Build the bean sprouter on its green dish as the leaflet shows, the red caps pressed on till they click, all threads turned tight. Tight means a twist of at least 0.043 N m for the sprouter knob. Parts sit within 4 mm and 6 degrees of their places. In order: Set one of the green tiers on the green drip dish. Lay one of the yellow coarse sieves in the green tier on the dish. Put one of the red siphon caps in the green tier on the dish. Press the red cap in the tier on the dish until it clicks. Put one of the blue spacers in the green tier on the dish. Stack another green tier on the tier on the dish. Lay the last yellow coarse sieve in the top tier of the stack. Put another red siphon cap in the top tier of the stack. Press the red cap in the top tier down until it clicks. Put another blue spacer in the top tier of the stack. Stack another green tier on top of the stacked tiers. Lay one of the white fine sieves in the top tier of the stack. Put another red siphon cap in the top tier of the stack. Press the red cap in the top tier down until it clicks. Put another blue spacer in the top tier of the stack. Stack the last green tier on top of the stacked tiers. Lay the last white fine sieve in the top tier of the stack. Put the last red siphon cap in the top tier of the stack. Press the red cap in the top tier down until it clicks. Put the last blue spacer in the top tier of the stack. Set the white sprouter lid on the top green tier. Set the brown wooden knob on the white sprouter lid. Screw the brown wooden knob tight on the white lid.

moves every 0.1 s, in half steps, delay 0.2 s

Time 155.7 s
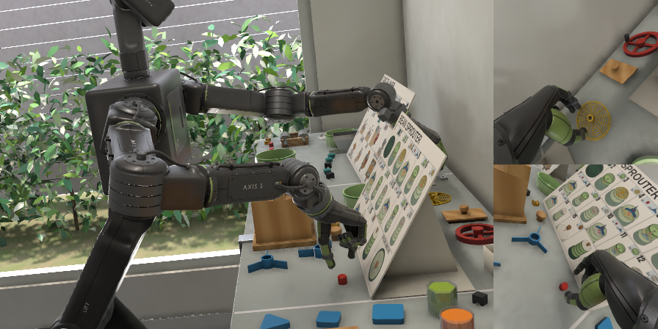C515 R532632550500600500580500560024t515520625i515574626m506544574r490540566l479539560e449567498 L605625658500600500405500533037t515482624i523430625m506429625r490460566l479461559e514579702

hold
R499498502 L499498502i500498501m500498501
hold
R499498502
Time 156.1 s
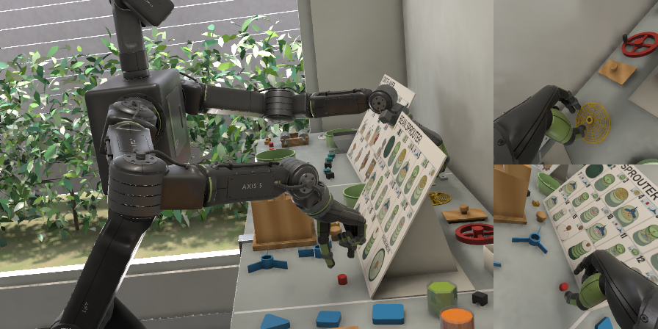C515 R532632550500600500580500560024t515520625i515574626m506544574r490540566l479539560e449567498 L605625658500600499406500534033t515477624i523430625m506429625r490460566l479461559e514579702

hold
hold
R499516502 L503522500
R500536500 L505546496
R498542499 L502558497
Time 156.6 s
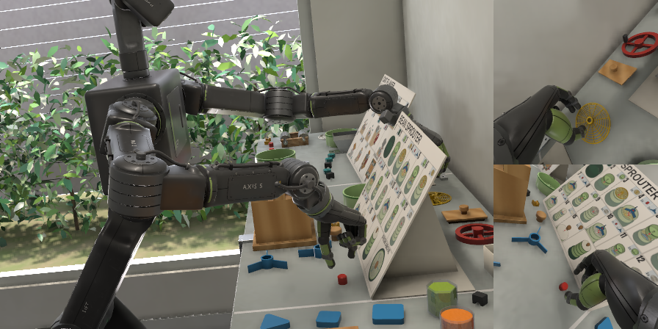C515 R532632550500600500580500560024t515520625i515574626m506544574r490540566l479539560e449567498 L605625658500600499406500533034t515477624i523429626m506428625r490460566l479461560e514579702

R498538499 L500554500
R497530500 L498542503
R498518503e509500502 L498524503
R498506503 L496510502
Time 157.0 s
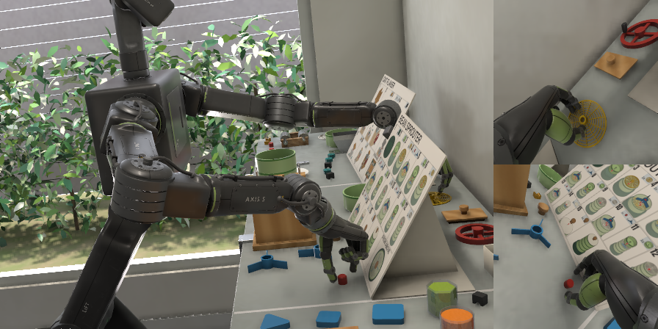C515 R532640550500600500580500560024t515520625i515574626m506544574r490540566l479539560e450570499 L606637657500600499406500534034t515477624i523429626m506428625r490460566l479461560e514584697

R498504503499500502500
L496504502502500501500
Rt501501500
Rt501506500i501494500 Lt500496500i500505500m500505500
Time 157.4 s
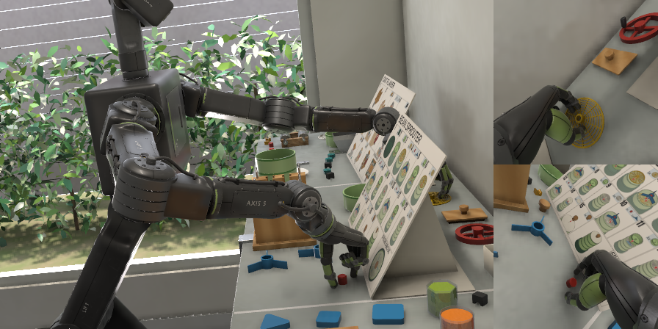C515 R532642550500600500580500560024t514519624i515574626m506544574r490540566l479539560e452570499 L606640657501600499406501533034t515477624i523429625m506429625r490460566l479461560e514585695

R494498501i500494500
R493492502i500493500 Lt500496500i500505500m500505500
Rt500505500i500493500 Lt500497500i500505500m500505500
Rt500505500i501494500 Lt500497500i500505500m500505500
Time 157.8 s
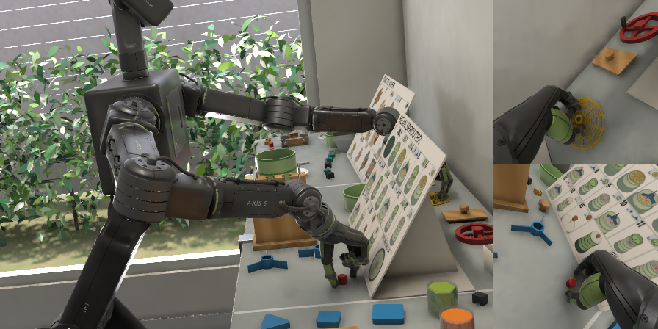C515 R532642550500600500580500560019t515523625i515571626m506544574r490540566l479539560e452570499 L607640657501600500406501534027t515475624i523433625m506433625r490460566l479461560e514585695

Rt500505500i501493500 Lt500497500i500505500m500505500
Rt500505500i501493500 Lt500501500i500506500m500505500
Rt499505500i500493500 Li500506500m500505500
Rt500502499i500496499 Li500506500m500505500
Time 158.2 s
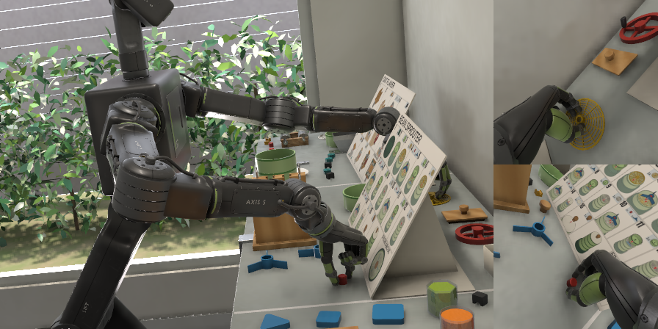C515 R532642550500600500580500560010t515528625i516562626m506544574r490540566l479539560e451569499 L607640657501600499406501533020t515473624i524437626m506438625r490460566l479461560e514585695

Rt501507498i501493497m500500499r500501499l500500499 Li500506500m500505500
R499494502t501511496i502489495m500500497r500500497l500500497 Li500505500m500505500
R499480502t501513496i502489496 Li501500500m500505500
R498464503i502489496m500500497r500500497l501500497 L496502505t500493499i500500499m500500499
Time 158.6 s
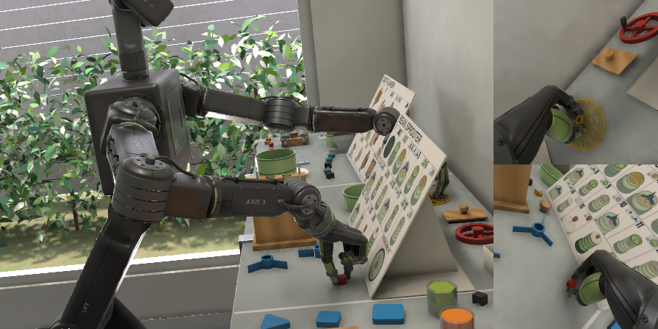C515 R532641550500600500580500560007t515529625i516559626m506544574r490540565l479539559e451569499 L607640657501600500406501534014t515474624i523445626m506445625r490460566l479461560e514585695

R497446513m500500497r500500497l501501497 L496488505t501488498i499502499m500500499r500500497l500500498
R499432524500498500500t501512497m500500497r500500497 L495470504t501486497i499504498m500502498l501500497e504484511
R501424538500494500500 L490450503500502500500t501491498r500500497e502478524
R500422556500490500500m500500497r500500497l500500498 L480440502500504500500t501491498i498508498m499506498r500500497l501499498e499480534
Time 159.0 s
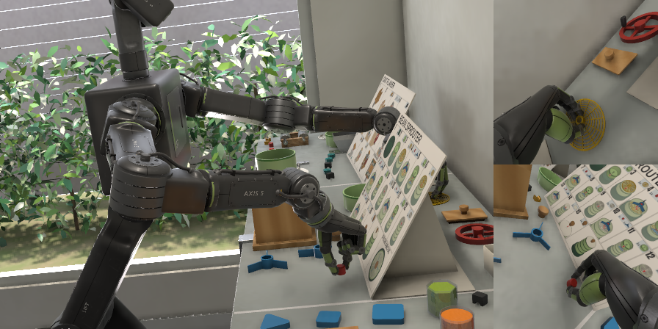C515 R532635551500600500580500560006t515530624i516559625m506544570r490540562l479539556e450567499 L606639657500600500406500534012t515473624i524446625m506446625r490460565l479461559e514584695

R501420564500490500500 L456442504500508500500r500500497l500500498
R501420567500490500500 L431448507500514500500t501490498r500500497l500500498
R502420565500490500500m500500497r499501499l500501499 L415452508499518502500t501488497m500505497r500500497l500500498
R502420565500490500500 L408450507499518502500i499507497l500499498
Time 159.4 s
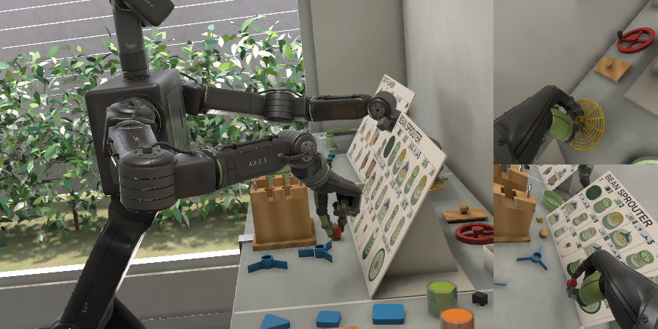C515 R533618561500600500576500564006t515530624i516559625m507544566r491540558l479540553e454565500 L602628657500600500407500537010t515472624i524446626m506447625r490460562l479460556e513581705

R502422562500490500500 L407448506499518502500r500499497l500499498
R501428557500490500500m500501498r500501499l500501499 L407448506499520502500l500499498
R501444544500494500500e542478520 L407448506499520502500e471482556
R501462531500496500500 L405450507500520503500e471476553
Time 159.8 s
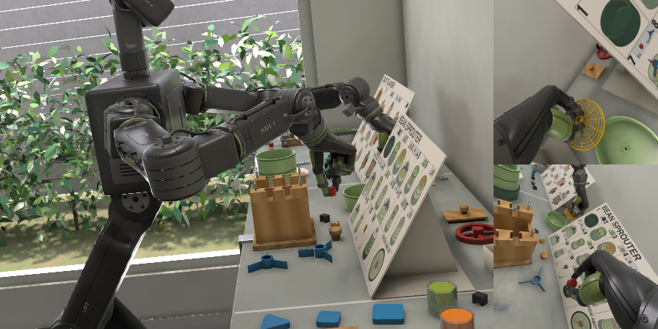C515 R534601575500600500571500570006t515530624i516559625m507544564r490541557l479541552e465563503 L583617658501600500413501548010t515472624i524447626m506447625r490460558l478459553e506581722

R498480516r500502499 L405454515500520503500r500499499l500499499
L406456520499520502500
L405464530499522502500
L408472540499522502500r499498499
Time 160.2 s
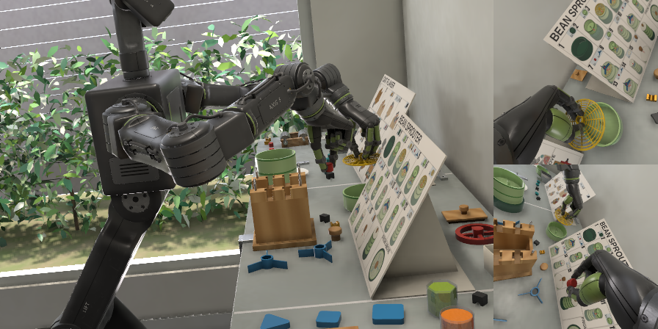C515 R534592582500600500569500573007t515530624i516559625m507545562r490542556l478542551e472559506 L563607660501600500421500561010t515472624i524447625m506447625r490459557l478458552e499577735

L409482551499520502500
R499498502 L413488559499520502500
L420494564499520502500
L422502568499520502500
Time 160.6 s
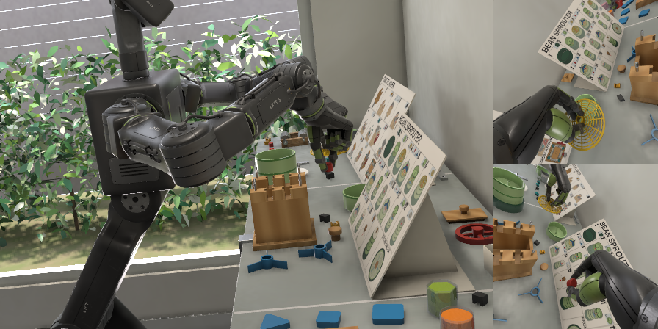C515 R534592582500600500569500573007t515530624i516559625m507545562r490543556l478542551e472559506 L542602669501600500431501572010t515472624i524447625m506447625r490457556l478458551e486574748

L423506572499520502500
R498498499 L426504572500520500500
L429504569500518500500
L432504564499516502500
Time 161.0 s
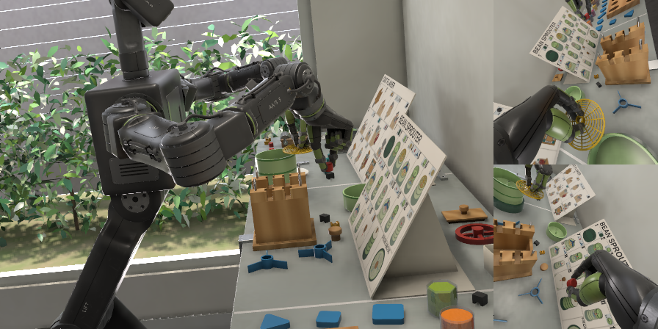C515 R534592582500600500569500573007t515530624i516559625m507545562r490543556l478542551e472559506 L525602683500600500443501582010t515472624i524447625m506447625r490457556l478458551e464567760

L446504549500514503500
L464502533500510500500
L482500516500504500500
hold
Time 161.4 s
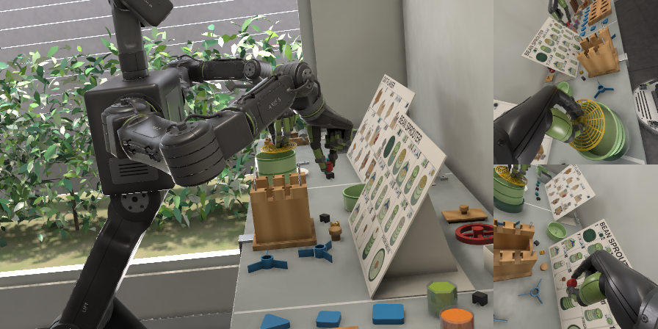C515 R534592582500600500569500573007t515530624i516559625m507545562r490543556l478542551e472559507 L511603697500600500453500588010t515472624i524447625m506447625r490457556l478458551e442554764

hold
hold
hold
Lt502487497i498507497m500504499
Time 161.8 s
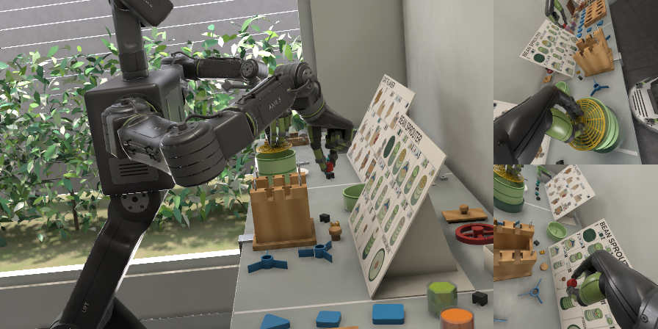C515 R534592582500600500569500573007t515530624i516559625m507545562r490543556l478542551e472559507 L509604699500600500455500589010t515472624i524447625m506447625r490457556l478458551e439552764

hold
R497498498 L498498496
hold
R497498498
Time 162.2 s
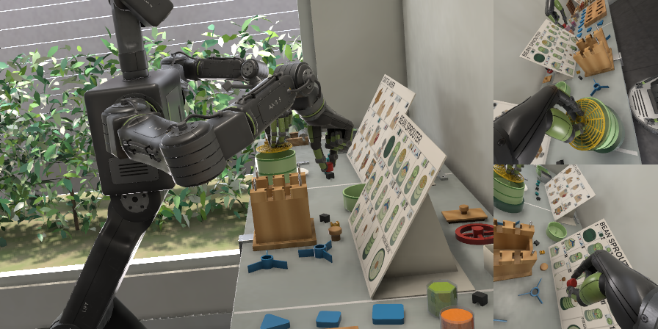C515 R534592582500600500569500573007t515530624i516559625m507545562r490543556l478542551e472559507 L509604699500600500455500589010t515472624i524447625m506447626r490457556l478458551e439552764

hold
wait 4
L498514496t503486496i497509496m499506496
L495532494t503485496
L496536495
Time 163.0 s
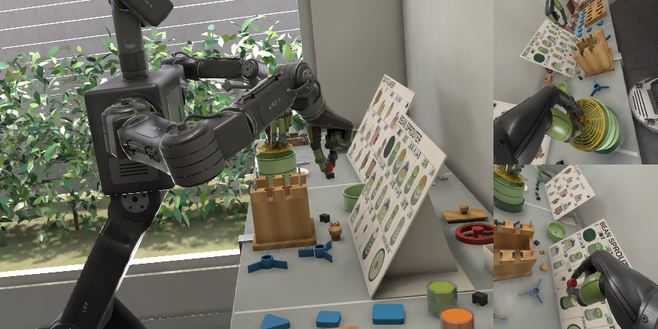C515 R534592582500600500569500573007t515530624i516559625m507545562r490543556l478542551e472559506 L509604699500600500455500589010t515471624i524447625m506447626r490457556l478458551e439552764

L497532498i498509497m500505498
Rt502513497i501489497 L497528500
L497524500
L498522499
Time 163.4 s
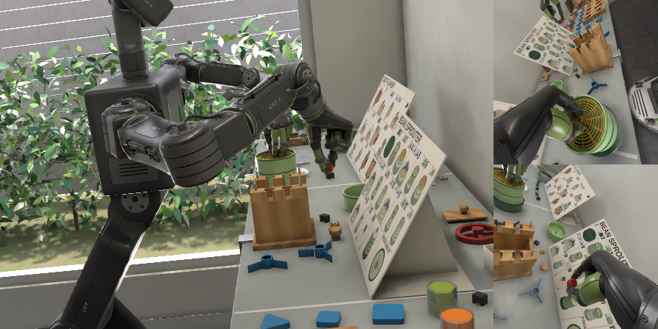C515 R534592582500600500569500573007t515530624i516559625m507545562r490543556l478542551e472559506 L509611698500600500455500589010t516472624i524447625m506447625r490457556l478458551e440553764

L497522498
hold
L497502500
hold
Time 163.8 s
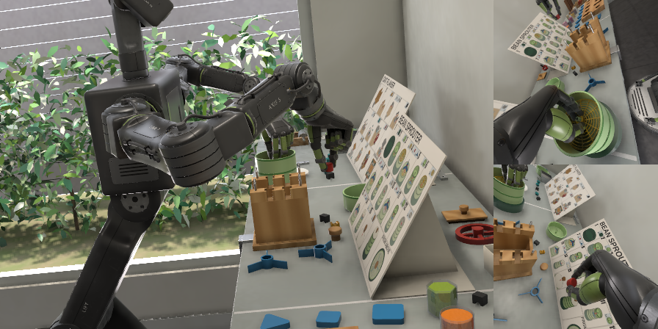C515 R534592582500600500569500573006t516531624i515560626m507545562r490543556l478542551e472559506 L509617698500600500455500589010t516471624i524447626m506447625r490457556l478458551e441553764

hold
Rt500511497i502487496 Lt501492498i499505498m500503499
Lt501500500i500501500m500501500
Lt500502500i500498500m500498500
Lt500504500i500496500m500496500
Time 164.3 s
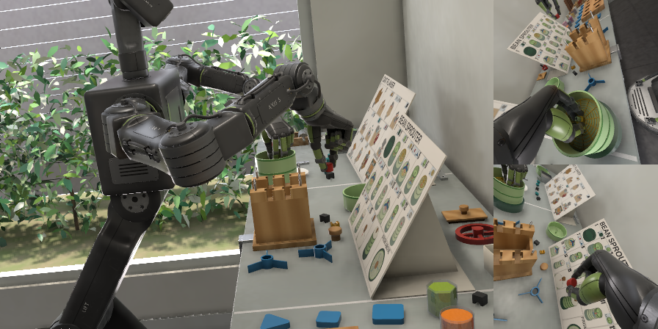C515 R534592582500600500569500573006t516531624i515560626m507545562r490543556l478542551e472559506 L509617698500600500455500589010t516472624i524447626m506447625r490457556l478458551e441553764

Lt500509500i500485500m500485500r500501502l500501501
Lt499512499i499480499m500481499r501504503l501502504
Lt499512499i499481498r500501505l500501503
Li499485498r500501504l501502505
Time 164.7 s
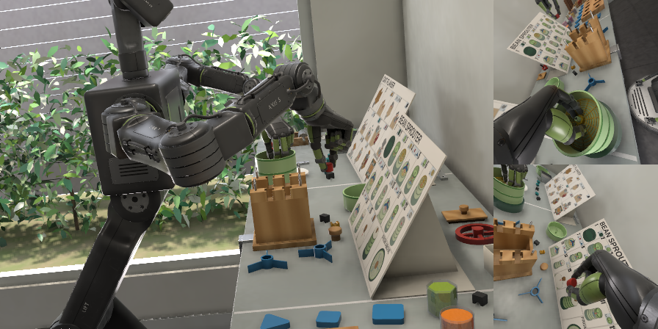C515 R534592582500600500569500573006t516531624i516560626m507545562r490543556l478542551e472559506 L509617698500600500455500589019t516476624i524442625m506441625r490457556l478458551e441553764

Li500497500m500495501r500499505l500500503
Li500504501l500500503
Lt500500501i500506502r500499503l500500502
Lt500495501i500502501m500498501r500501503l501501502
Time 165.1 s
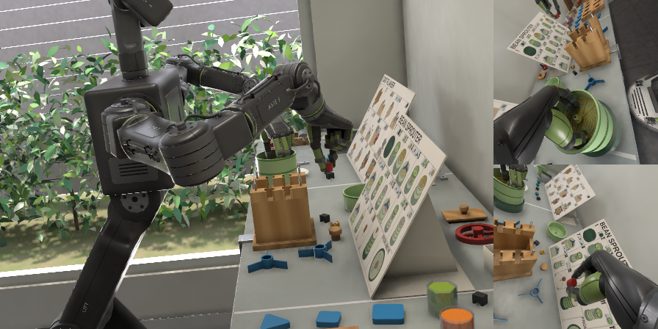C515 R534592582500600500569500573006t516531624i516560626m507545562r490543556l478542551e472559506 L508617698500600500455500589046t515487623i523423624m506429624r490459563l478460557e441553764

Lt500494501i500502501m500499501l501501502
R498498499 Lt500494500i500502500
Lt500494500
Rt499511497 Lt500497500i500503500m500501500
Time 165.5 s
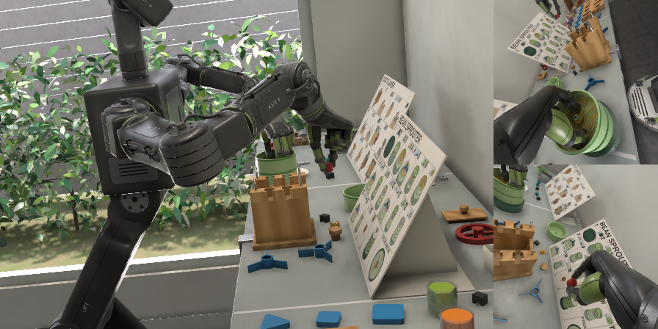C515 R534592582500600500569500573006t516531624i516560626m507545562r490543556l478542551e472559506 L509617698500600499455501589040t515483624i523427626m506429625r490460566l479461559e441553764

Lt501492499i500504499m500503499r500500498l500500498
Lt501487497i500506498m500505498r500500497l501500497
L500486497t501490498i500504499m500503499r500500497
L498464499t499503501i500496501m500496501r500500502l500500502
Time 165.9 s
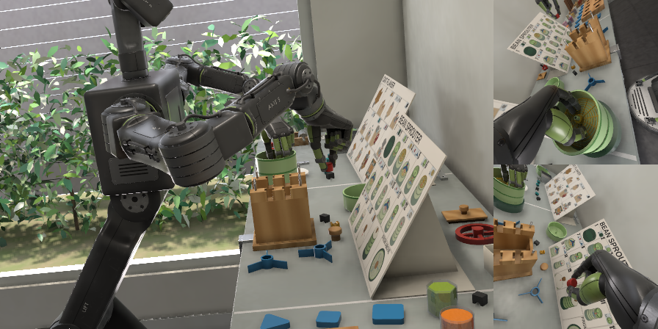C515 R534592582500600500569500573006t515531624i516560626m507545562r490543556l478542551e472559506 L509617698500600500455501589034t515479624i523430625m506431625r490460566l479461559e441553764

L506442505500496500500r500500502l500500502
L519428518500488500500
L537438531500478500500r500500501
L549470541500470500500t500501500
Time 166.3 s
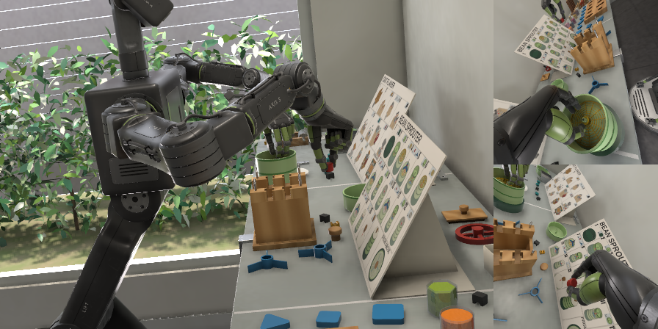C515 R534592582500600500569500573006t515531624i516560626m507545562r490543556l478542551e472559506 L510608699500600500453500588032t515476624i523429625m506429625r490460566l479461559e440552764

L556496546502466501500
L559504551502464501500
L558504550501464498500
L556504549501464498500
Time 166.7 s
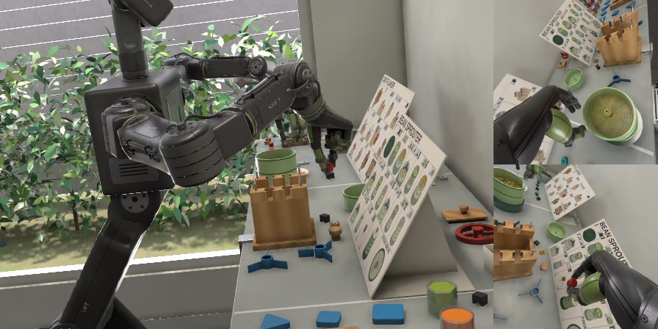C515 R534592582500600500569500573006t515531624i516560626m507545562r490543556l478542551e472559506 L520603707499600500436500577034t515477624i523429626m506429625r490460566l479461559e441553764

L556504549501464498500
L556504549501464498500
L557504547501464498500
L557504547501464498500
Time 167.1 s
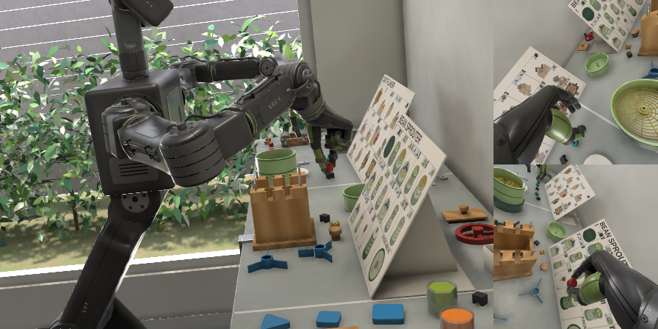C515 R534592582500600500569500573006t515531624i516560626m507545562r490543556l478542551e472559506 L534604720500600499416500554034t515477624i523429626m506429625r490460566l479461559e445556764

L557504547503464500500
L557504547503464500500
L557504547501466498500e539520492
L556504549501466498500e541518489
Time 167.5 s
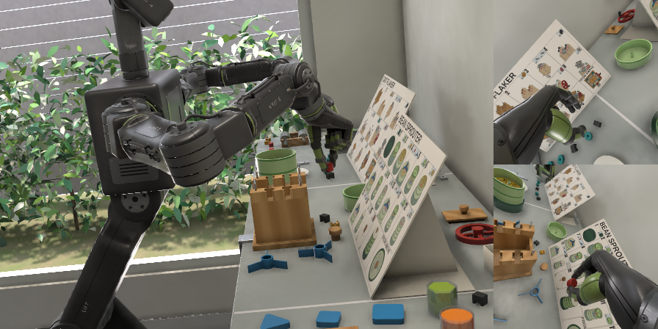C515 R534592582500600500569500573006t515531624i516560626m507545562r490543556l478542551e472559506 L548606731500600500404500529034t515477624i523429626m506429625r490460566l479461559e452561763

L556502549501464498500e543518488
L554504545500466500500
L546502538503472500500
L532502527503480500500
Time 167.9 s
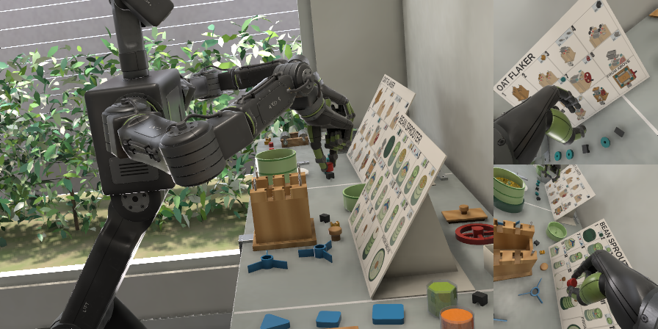C515 R534592582500600500569500573006t515531624i516560626m507545562r490543556l478542551e472559506 L561607742500600499400500502034t515477624i523429626m506429625r490460566l479461559e461566761

L519498515501488498500
L506496505501494498500
hold
hold
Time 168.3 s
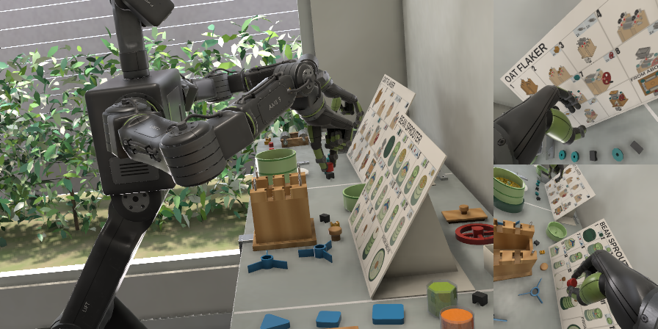C515 R534592582500600500569500573006t515531624i516560626m507545562r490543556l478542551e472559506 L568608747500600499401500489034t515477624i523429626m506429625r490460566l479461559e468569758

L497498498
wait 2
B499504500
B497511500
B495519500
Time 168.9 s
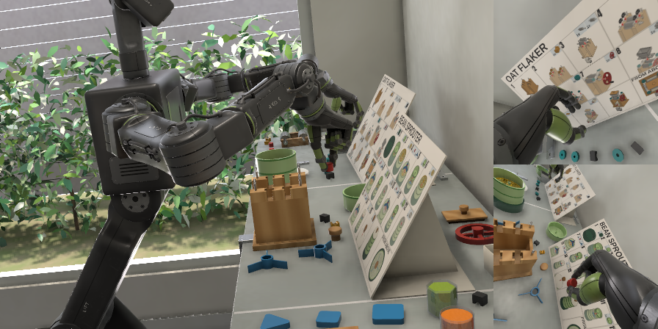C515 R534592582500600500569500573006t515531624i516560626m507545562r490543556l478542551e472559506 L567608747500600500401500488034t515477624i523429626m506429625r490460566l479461559e468569758

B494527500
B492534500
B490540500
B489545500
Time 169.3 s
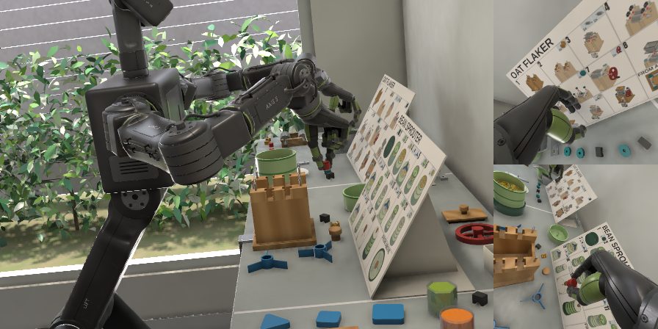C515 R532592589500600500569500572006t515531624i516560626m507545562r490543556l478542551e470559514 L566607754500600500401500488034t515477624i523429626m506429625r490460566l479461559e467569766

B488550500
B487554500
B486557500
B486559500
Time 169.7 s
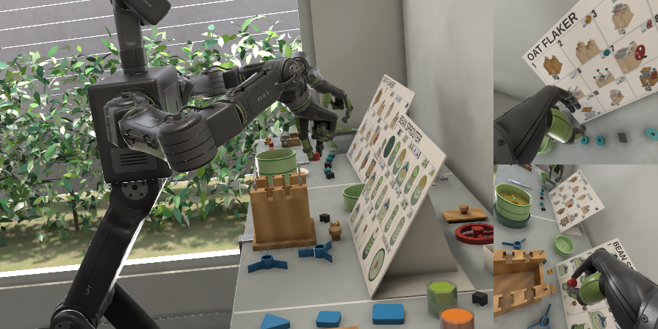C515 R529592609500600500569500573006t515531624i516560626m507545562r490543556l478542551e466559534 L562608774500600500401500488034t515477624i523429626m506429625r490460566l479461559e463569786

B485561500
B485561500
B486560500
B486557501
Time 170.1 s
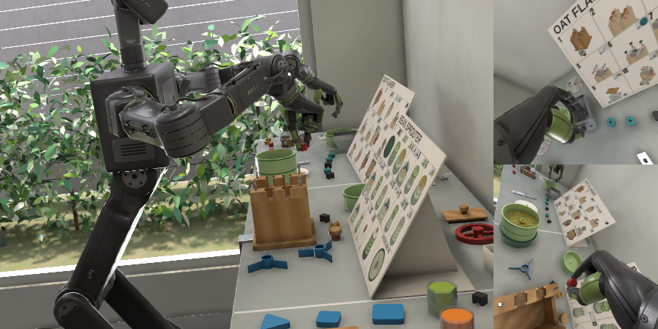C515 R524592636500600500569500573006t515531624i516560626m507545562r490543556l478542551e462559560 L558608801500600500401500488034t515477624i523429626m506429625r490460566l479461559e459569812

B487554501
B488550500
B489546500
B490541500
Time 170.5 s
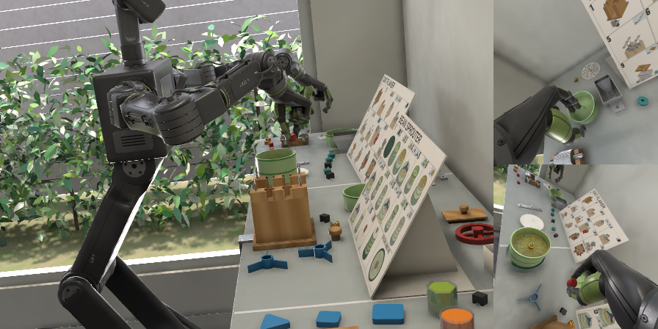C515 R520592663500600500569500573006t515531624i516560626m507545562r490543556l478542551e457559586 L553608828500600500401500488034t515477624i523429626m506429625r490460566l479461559e454569838

B492534500
B493527500
B495520500
B497513500
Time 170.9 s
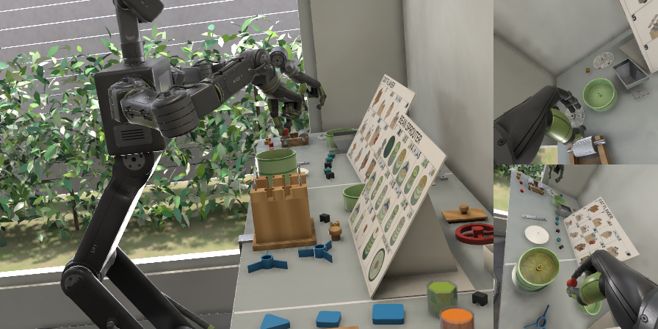C515 R516592681500600500569500573006t515531624i516560626m507545562r490543556l478542551e454559605 L549608846500600500401500488034t515477624i523429626m506429625r490460566l479461559e451569857

hold
hold
hold
hold
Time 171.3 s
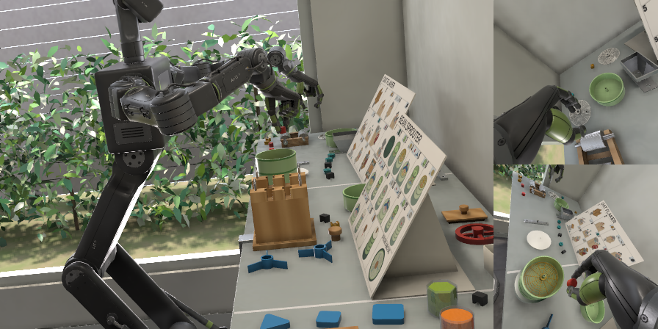C515 R515592687500600500569500573006t515531624i516560626m507545562r490543556l478542551e452559611 L548608852500600500401500488034t515477624i523429626m506429625r490460566l479461559e450569863

hold
hold
hold
hold
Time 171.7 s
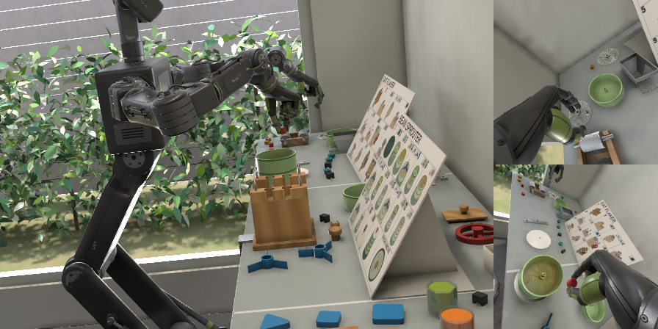C515 R515592686500600500569500573006t515531624i516560626m507545562r490543556l478542551e453559611 L548608851500600500401500488034t515477624i523429626m506429625r490460566l479461559e449569863

hold
R490514510500494500500 L513512510
R482532526500488500500 L527530524
R476546540500484500500t501511497 L543550536
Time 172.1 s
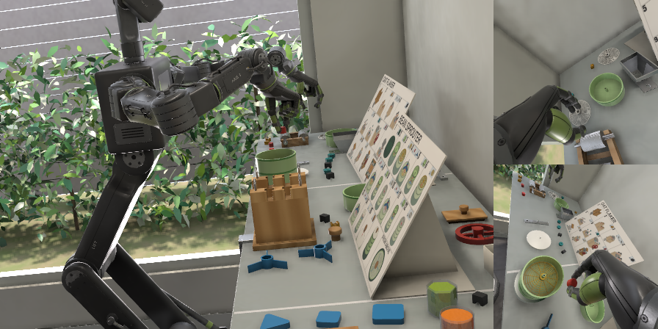C515 R515592687500600500569500573006t515531624i516560626m507545562r490543556l478542551e453559611 L548608852500600500401500488034t515477624i523429626m506429625r490460566l479461559e449569863

R473552545500480500500 L554560545
R475544539500482500500 L557564547
R480530525502488501500 L556558546
R489514511 L544544534
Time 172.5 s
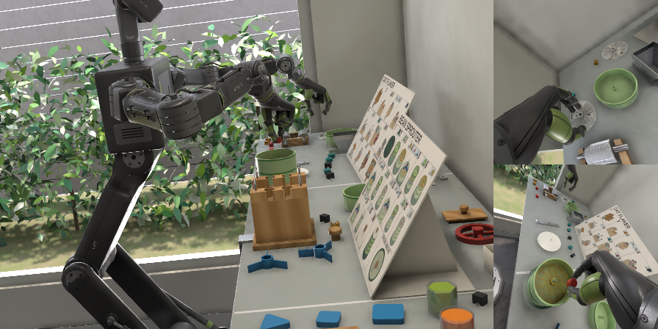C515 R511601695500600500560500580006t515531624i516560626m507545562r490543556l478542551e456563612 L558618859500600500401500488034t515477624i523429626m506429625r490460566l479461559e458574858

R494504501501498498500 L528528522
L513512510
hold
hold
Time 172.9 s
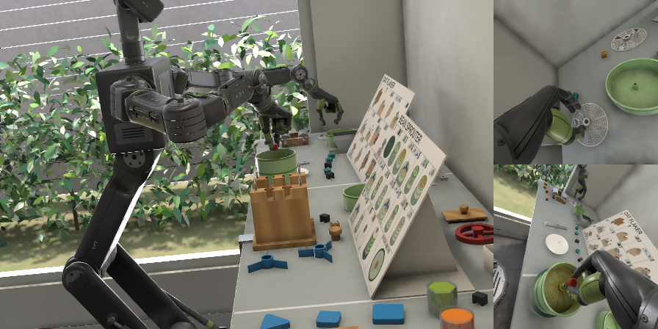C515 R509606699500600500555500584006t515531624i516560626m507545562r490543556l478542551e457565613 L567629867499600499401499488034t515477624i523429626m506429625r490460566l479461559e470578849

hold
hold
hold
hold
R500498497 L498494496
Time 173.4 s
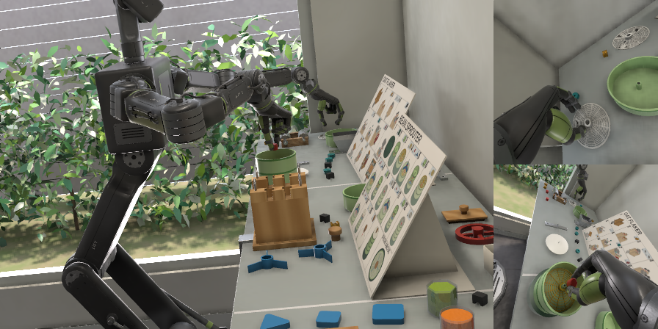C515 R508606699500600500555500584006t515531624i516560626m507545562r490543556l478542551e457565613 L568630868500600500401500488034t515477624i523429626m506429625r490460566l479461559e471578848

hold
hold
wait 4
R497518500 L493516499
R497534500 L490534500
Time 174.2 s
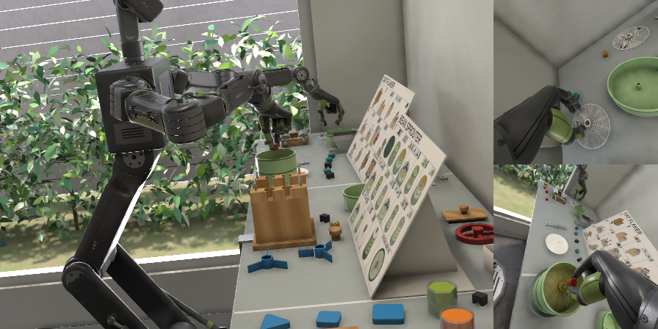C515 R509606698500600500555500584006t515531624i516560626m507545562r490543556l478542551e457565613 L568630868500600500401500488034t515477624i523429626m506429625r490460566l479461559e471578848

R497532500 L490540500
R497524498 L494534498
R497518498 L497526498
R498512496 L497518498
